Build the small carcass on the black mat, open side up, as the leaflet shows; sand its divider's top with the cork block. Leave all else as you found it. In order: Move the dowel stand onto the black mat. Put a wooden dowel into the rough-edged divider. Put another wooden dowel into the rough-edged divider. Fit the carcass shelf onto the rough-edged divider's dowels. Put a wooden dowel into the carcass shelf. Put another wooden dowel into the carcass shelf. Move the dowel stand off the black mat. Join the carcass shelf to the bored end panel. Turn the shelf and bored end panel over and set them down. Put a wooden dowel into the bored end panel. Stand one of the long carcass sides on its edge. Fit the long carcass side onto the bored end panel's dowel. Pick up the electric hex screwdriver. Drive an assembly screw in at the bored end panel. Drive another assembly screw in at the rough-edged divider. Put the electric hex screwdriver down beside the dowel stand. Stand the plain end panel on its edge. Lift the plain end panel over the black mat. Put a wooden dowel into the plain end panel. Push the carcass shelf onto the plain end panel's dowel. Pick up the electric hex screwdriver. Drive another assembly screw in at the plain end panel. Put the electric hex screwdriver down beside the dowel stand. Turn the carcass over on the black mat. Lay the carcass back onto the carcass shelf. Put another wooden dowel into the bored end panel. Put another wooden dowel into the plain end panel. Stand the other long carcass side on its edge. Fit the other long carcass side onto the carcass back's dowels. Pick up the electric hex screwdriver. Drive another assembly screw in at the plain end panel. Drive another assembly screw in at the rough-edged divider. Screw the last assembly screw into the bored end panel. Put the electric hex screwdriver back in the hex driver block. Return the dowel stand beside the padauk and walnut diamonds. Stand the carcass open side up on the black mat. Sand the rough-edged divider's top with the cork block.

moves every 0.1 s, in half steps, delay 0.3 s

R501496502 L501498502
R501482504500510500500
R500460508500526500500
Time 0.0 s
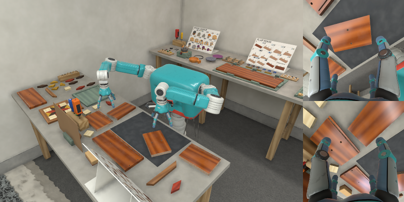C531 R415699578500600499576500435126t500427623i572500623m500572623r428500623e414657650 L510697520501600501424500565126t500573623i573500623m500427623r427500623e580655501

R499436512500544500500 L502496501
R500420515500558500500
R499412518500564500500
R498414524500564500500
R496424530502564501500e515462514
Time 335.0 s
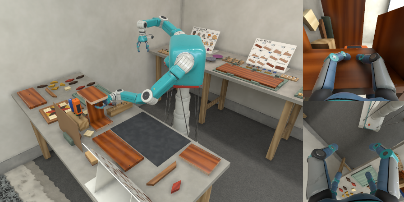C531 R474652728499600500440499420096t500445623i555500623m500555623r445500623e519606784 L394702577424497435548429448021t500517621i519500621m500482621r482500622e491685571

L504496501e499498489
L504478501e499496489
L504458501e497494489
L502432501e491490485
L502422501e490486483
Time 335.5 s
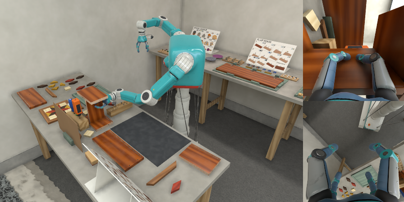C531 R473652728500600500440500420096t500445623i555500623m500555623r445500623e519606784 L394702577424501435545428447021t500517621i519500621m500482621r482500621e492685568

L502428501e491486485
L502442501e492488490
L502464499
hold
hold
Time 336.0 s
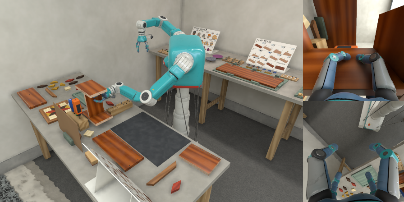C531 R473652728500600500440500420096t500445623i555500623m500555623r445500623e519606784 L394686577424502435545428446021t500517621i519500621m500482621r482500621e490682564

hold
R485506478482502497500t500508500i491500500m500492500r509500500 L524486527499514504500
R466514450463502492500t500512500i487500500m500488500r513500500 L548478554496532507500
R448522429447502488500i488500500m500489500r513500500 L567474575494546509500e541522447
R439528418436504485500t500506500i488500500m500488500r512500500 L577468586493554511500e540514440
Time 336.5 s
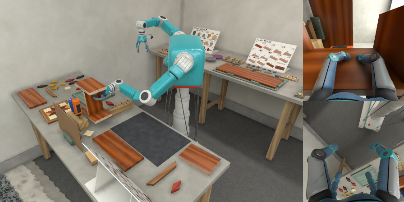C531 R473652727500600498440498420096t500446623i555500623m500555623r445500623e518607784 L395684577424501436544428446021t500517621i519500621m500482621r482500621e491683563

R442532429431502486500t500503500i488500500m500488500r512500500 L581468593493558511500e537510444
R453532451429500486500t500504500i488500500m500488500r512500500 L581468593493558511500e532502448
R463530466429498486500t500511500i495500500m500495500r505500500 L578472589494562509500e525490444
R468530473429496486500t500512500i495500500m500494500r505500500 L571476583496566507500e520478439
R469532475429496486500t500504499i493500498m500492498r507500498 L564482572498568506500e512466437
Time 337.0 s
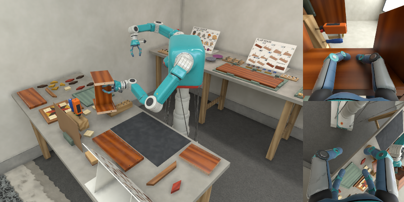C531 R458660707512583446436465432066t500458623i537500623m500538623r464500623e508623781 L413677600403492478521428434021t500517621i519500621m500482621r482500621e502687548

R474534475431496486500t500514495i474500490m500473490r526500490e487618463 L560484569499572502500e508458438
R495540478435492489500t500505499i494500499m500493498r506500499e498634454 L559486569500572500500e501456447
R519544482438490492500t500515496i485500494m500484494r515500494e514638448 L562486572500572500500t500471478r539500464e496460462
R544540489453488498500t500495503i513500505m500513505r487500505e531616459 L565484575498566499500e487468480
R559532495470488503500m500512504e539582477 L568482582497558497500e476474498
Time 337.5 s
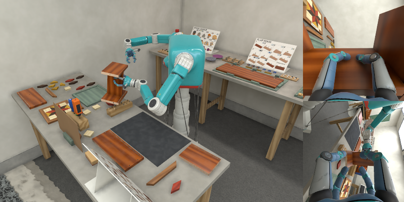C531 R449668699524530408431438462032t500473621i519500619m500519619r481500619e505653773 L431673623409487541481427434021t500517621i519500621m500482621r482500621e505678532

R542518498487494503500e527544491 L573480591493550494500e457470516
R516504500496498501500 L578478597493544494500e438462531
L580476599493540494500
L576478596491538494500
L567480584491532494500
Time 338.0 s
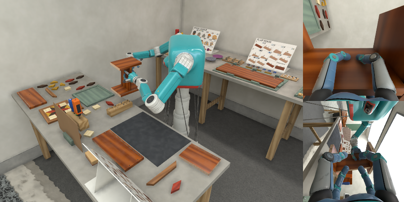C531 R459676697532500405433429477044t500471623i528500623m500528623r472500623e512672767 L450670647445492583447427457021t500517621i519500621m500482621r482500621e495669533

L552484563495524495500
L529488532497514497500
L508492508
hold
hold
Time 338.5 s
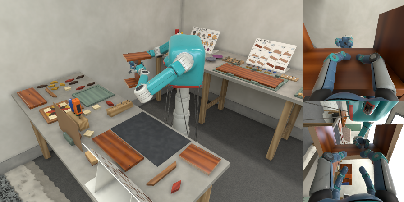C531 R459676697533499406433429477046t500470623i530500623m500529623r471500623e511672767 L468666669471500596433428480021t500517621i519500621m500482621r482500621e481660546

hold
hold
hold
L502496499502500501500
hold
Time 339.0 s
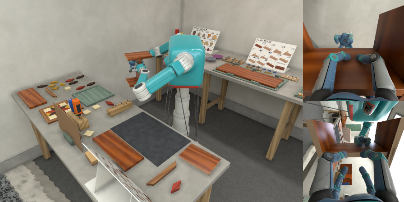C531 R459676697533500406433430477046t500470623i530500623m500529623r471500623e511672767 L468666670472500596433428481021t500517621i519500621m500482621r482500621e481660546

hold
hold
R499498489501500504500t500501500i499500500m500499500r501500500
R498498475500500506500
R507498456
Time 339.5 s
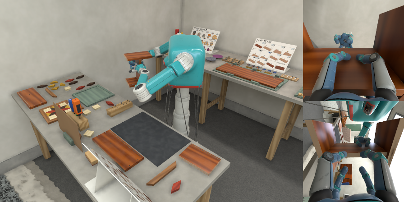C531 R459676697533500406433430477046t500470623i530500623m500529623r471500623e511672767 L468667669472500596433428480021t500517621i519500621m500482621r482500621e482661546

R519498443
R525498436
R525498434
R524498438e497510487
R522498446
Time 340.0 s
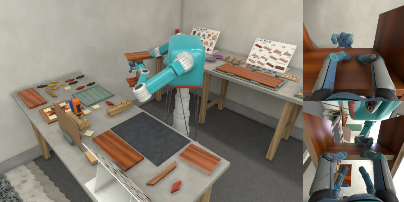C531 R460677686533501406435428477044t500471623i529500623m500528623r472500623e511675763 L468667669472500596433428480021t500517621i519500621m500482621r482500621e482661546

R516496461
R513498474
R507498489
Rm500501501
Rt500505500i496500500m500497501r504500500
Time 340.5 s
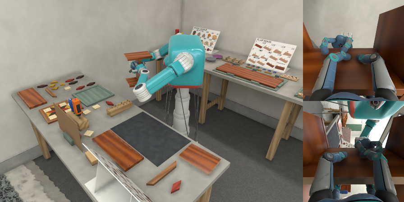C531 R465677672533500406435428477043t500471623i529500623m500528623r472500623e510678760 L468666669472500596433428480021t500517621i519500621m500482621r482500621e482661546

Rt500512500i488500500m500489501r512500500 Lm500539463
Rt500512500i488500500m500489500r512500500
Rt500505498i494500498m500494498r506500498
Rt500513492i481500489m500481489r518500489
Rt500522486i470500479m500470479r530500479
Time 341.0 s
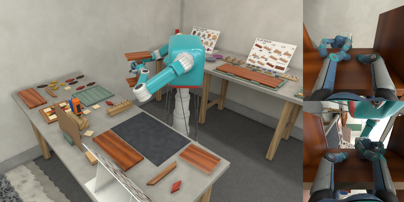C531 R466677671533500406435428477030t500478624i523500624m500522624r478500624e511678760 L468667669472500596433428480021t500517621i519500621m500482621r482500621e482661545

Rt500525484i467500475m500467475r533500476
Rt500526482i464500471m500464471r535500472
Rt500529478i461500465m500461465r538500466
Rt500530477i460500463m500460462r539500464
Rt500529477
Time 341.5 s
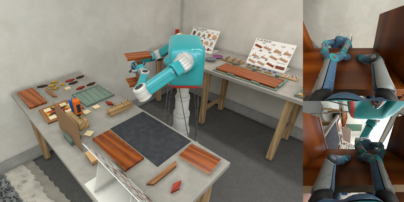C531 R466677671533500406435428477022t500482621i519500622m500518622r482500621e511678760 L468667669472500596433428480021t500517621i519500621m500482621r482500621e482661546

hold
Rt500529478
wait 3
L504496499t500478485i467499475m500533474r532499475
Lt500492496i487500494m500513493r513500494
Lt500501500i501500500m500499500r499500500
Lt500502500i502500500m500498500r498500500
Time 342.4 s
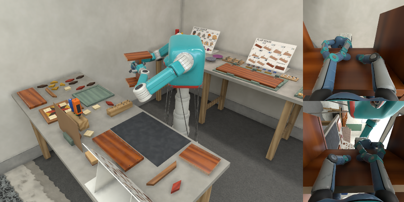C531 R466677671533500406435428477022t500483621i519500622m500518622r482500621e511678760 L468667669471499596433428480021t500517621i519500621m500482621r482500621e482661546

R502496501500498500500 Lt500503500i503500500m500497500r497500500
Lt500503500i503500500m500497500r497500500
Li503500500r497500500
Lt500502500
R502490499
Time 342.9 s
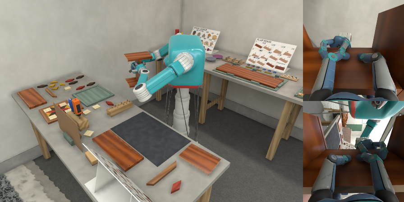C531 R466678672533501406435428476021t500483621i519500621m500518622r482500621e510678759 L468666669472499596433428480030t500522621i522500622m500478622r479500622e482661546

hold
hold
Lt500499500
hold
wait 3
L504498499
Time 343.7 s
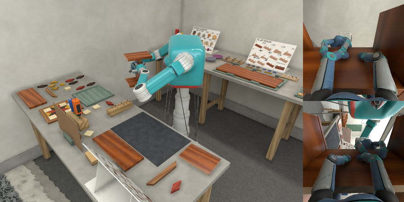C531 R466677671533501406435428476021t500483621i519500621m500518622r482500621e510678759 L468666669472500596433428480032t500523621i524500622m500477622r477500622e482661546

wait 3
R501476527498508508500 L512498470
R498454557498516516500 L523496436499502502500
R495428575497526518500 L528492414497502505500m500498500r499500500
R494404577496534515500 L528490410493502513500
R490384563497542505500e550452571 L519488437481504532500t500502500i502500500m500498500r498500500
R487376542498546491500e543440567 L508486471470508550500t500503501i502500501m500498501
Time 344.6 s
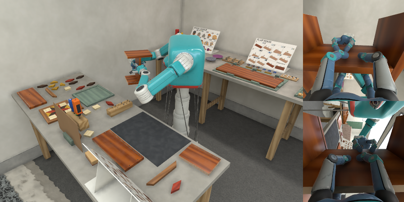C531 R465671679525502403439423482021t500483621i519500621m500518622r482500621e516675768 L471666660473500596434428481033t500523621i524500622m500476622r475500623e489659534

R485372533497548487500e536428561 L502484486466510559500t500504502i503500501m500498501r498500501
R486374531497546487500t500528479i460501462e532414558 L501484488465510561500m500498501r498500501
R490390524497540489500e525412546 L503484488464508559500
R493414519498532493500e521424532 L505484489464508559500t500501500
R495450511499518498500e512454518 L503484488464508561500
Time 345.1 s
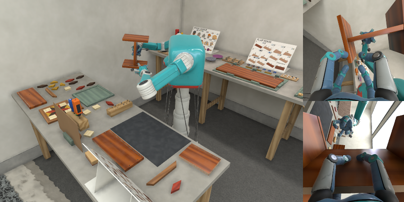C531 R460640694483501401436424510021t500483621i519500621m500518622r482500621e528657786 L474664648476512596467406504039t500526623i527500623m500474623r473500623e487636526

R499480504e503486505 L503484488466510557500e490382539
Re500502500 L501486490473510549500e492372554
L500488492477512541500e497366574
L503488490480514538500e505372584
L500486485481526541500e518430525
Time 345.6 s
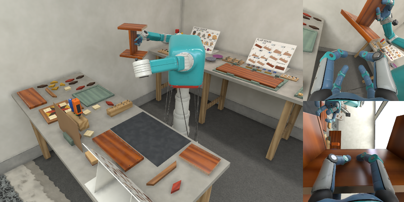C531 R458626697465501406435428523021t500483621i519500621m500518622r482500621e531646791 L474661644473529592523409535041t500528623i527500623m500473623r473500623e483604535

L497486479483540543500e528492462
L496492474486538538500
L497494479488530530500
L499494487489526526500
L497494487491526527500
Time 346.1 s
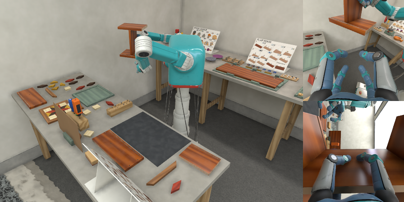C531 R458626697465501406435427523021t500483621i519500621m500518622r482500621e531646791 L473659640483535592564433538041t500528623i527500623m500473623r473500623e488590538

L496492484490530530500
L496492483487534534500
R504494501498500499500 L498492483486540538500
L499490479483546543500
L498490475482548547500
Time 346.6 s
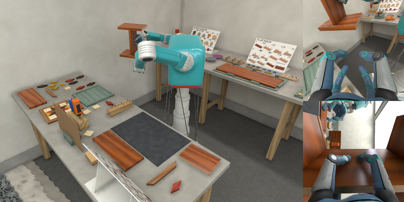C531 R458626697465501406435427523021t500483621i519500621m500518622r482500621e531646791 L472658636497542591587457522041t500528623i527500623m500473623r473500623e492586536

L497490472482548547500
Rt500528480i460501462m500460461r540501463 L496490474482548547500e516466527
L496490476482548547500e516474519
L496490474482550547500e516480510
L498490475483550549500e515484504
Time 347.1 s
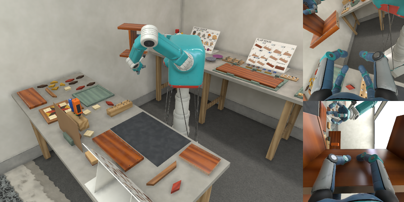C531 R458626697465501406435428524021t500483621i519500621m500518622r482500621e531647790 L471656629514558580599498484041t500528623i527500623m500473623r473500623e496572547

L498490477483548549500e517486498
L498490477482548547500e517488496
L498490475482548547500e518490494
Ri460501462r540501463 L496490474482548547500e518492486
Ri460501462r540501463 L498490475482548547500e519494484
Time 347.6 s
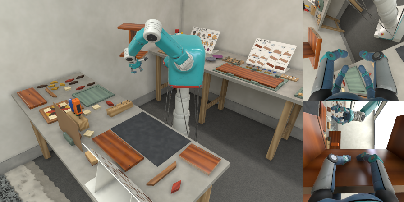C531 R458626697465501406435428524022t500483621i519500621m500518622r482500621e531647791 L469655622516578561573532440041t500528623i527500623m500473623r473500623e500568547

Ri460501462r540501463 L498490475484548547500e519498482
Ri460501462r540501463 L498492475484550545500e515506475
Ri460501462r540501463 L496494474484552539500e505520466
Ri460501462r540501463 L493494471482556530500e493534463
Ri460501462r540501463 L490494468480562522500e486532474
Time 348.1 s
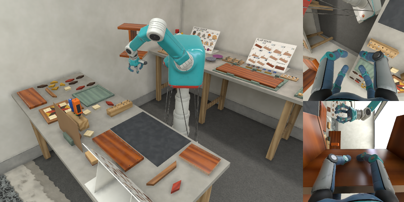C531 R458626697465501406435428524022t500483621i519500621m500518622r482500621e531647790 L467653615502591542520541411041t500528623i527500623m500473623r473500623e505567542

Ri460501462r540501463 L490494468480566513500e484520490
Ri460501462r540501463 L492494469481566510500
Ri460501462r540501463 L494496469480566511500
Rt500527480i460501462r540501463 L492496469480566511500
Ri460501462r540501464 L492496469479566509500
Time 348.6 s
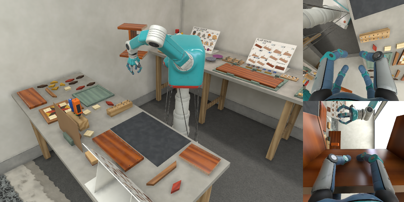C531 R458626697465501406435428524022t500483621i519500621m500518622r482500621e531647791 L464652606502596526458525412041t500528623i527500623m500473623r473500623e502574537

Ri460501462r540501464 L494496469479566511500
Ri460501462r540501464 L495496472483562510500
Ri460501462r540501464 L496496476485550509500e499498504
Ri460501462r540501464 L496496483490534506500e501494504
Rt500527481i460501462r540501464 L500496494495516503500e501498502
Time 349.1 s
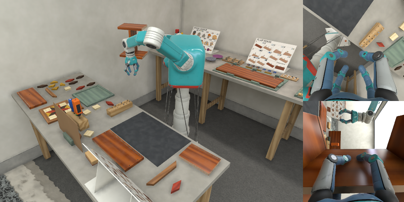C531 R458626697465501406435428524022t500483621i519500621m500518622r482500621e531647791 L461652598502600506412505452041t500528623i527500623m500473623r473500623e500576537

Ri460501462r540501464
Ri460501462r540501464
Ri460501462r540502464 L504496499500500500500
Ri460501462r540502464
Ri460501462r540502464
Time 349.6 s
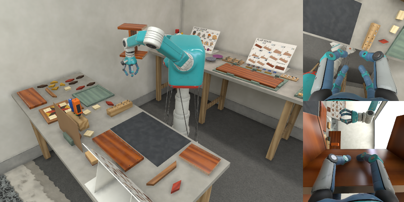C531 R458626697465501406435428524022t500483621i519500621m500518622r482500621e531647791 L460652595500600500404500472041t500528623i527500623m500473623r473500623e500575538

Ri460502462m501460460r540502463 B494500500
Ri460502462m501460460r540502463 L502498499 B483500500
Ri460502462m501460460r540502463 B471500499
Ri460502462m501460460r540502463 B460500499
Ri460502462m501460460r540502463 B451500499
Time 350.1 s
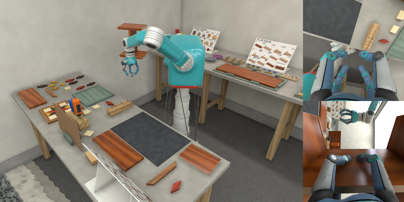C531 R459626697465501406435428524022t500483621i519500621m500518622r482500621e534647790 L461652594500600500404500472041t500528623i527500623m500473623r473500623e504575537

Ri460502462m501460460r540502463 B443500498
Ri460502462m501460460r540502463 B439500498
Ri460502462m501460460r540502463 B438500498
Ri460502461m501460460r540502463 B439500497
Ri460502461m501460460r540502463 B443500497
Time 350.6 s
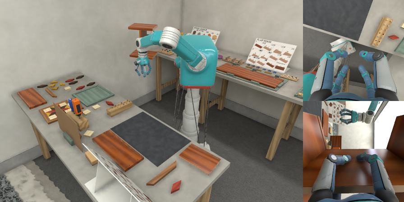C531 R485626695465501406435428524022t500483621i519500621m500518622r482500621e562647788 L488652593500600500404500472041t500528623i527500623m500473623r473500623e532575535

Ri460502461m501460460r540502463 B452500498
Ri460502461m501460460r540502463 B461500498
Ri460502461m501460460r540502463 B472500498
Ri460502461m501460460r540502463 B486500498
Ri460502461m501460460r540502463 B495500500
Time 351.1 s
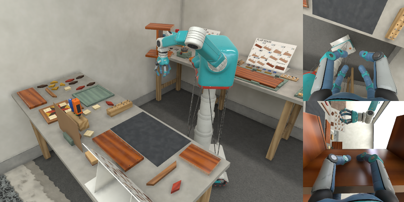C531 R516626693465500406435428524022t500483621i519500621m500518622r482500621e591647786 L518652591500600500404500472041t500528623i527500623m500473623r473500623e559575534

Ri460502461m501460460r540502463 B499500504
Ri460502461m501460460r540502463 B501500510
Ri460502461m501460460r540502463 B501500518
Ri460502461m501460460r540502463 B501501524
R505494497i460502461m501460460r540502463 B501502528
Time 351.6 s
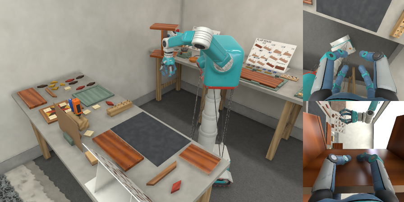C531 R521626693464501407435428524022t500483621i519500621m500518622r482500621e594647786 L523652590500600500404500472041t500528623i527500623m500473623r473500623e564575533

Ri460502461m501460460r540502463 B500502532
Ri460502461m501460460r540502463 B500503536
Ri460502461m501460460r540502463 B501504539
R501494498t500527482i460502461m501460460r540502463 L502498499 B501506543
Ri460502461m501460460r540502463 B500507546
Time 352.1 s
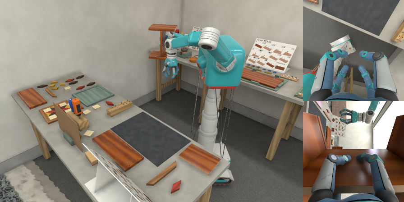C531 R517626684474501404433428518022t500483621i519500621m500518622r482500621e579647783 L529652582500600500407500463041t500528623i527500623m500473623r473500623e575575529

Ri460502461m501460460r540502463 B500509550
Ri460502461m501460460r539502463 B499510553
Ri460502461r539502463 L502498499 B499512555
Ri460502461r539502463 B499514561
Ri460502461r539502463 B499516563
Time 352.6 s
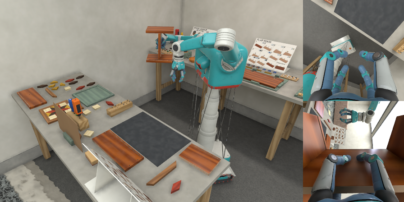C531 R510626666491501400431428506022t500483621i519500621m500518622r482500621e553647775 L541652568500600500415500447041t500528623i527500623m500473623r473500623e597575524

Ri460502461r539502463 B499518564
Ri460502461r539502463 L502496501 B499520567
R502494499i460502461m501460459r539502463 B498523568
Ri460502461m501460459r539502463 B498525570
Ri460502461m501460460r539502463 B498528574
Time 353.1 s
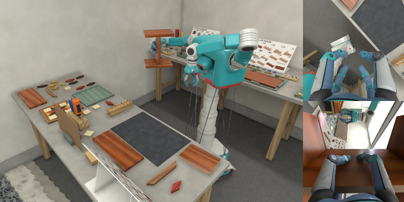C531 R507626640517501401432428488022t500483621i519500621m500518622r482500621e520647755 L561652552500600500431500428041t500528623i527500623m500473623r473500623e627575523

Ri460502461m501460460r539502463 L502498499 B497531572
R502494501i460502461m501460460r539502463 B497533573
Ri460502461m501460460r539502463 B497536577
Ri460502461m501460460r539502463 B497539575
Ri460502461m501460460r539502463 B498542574
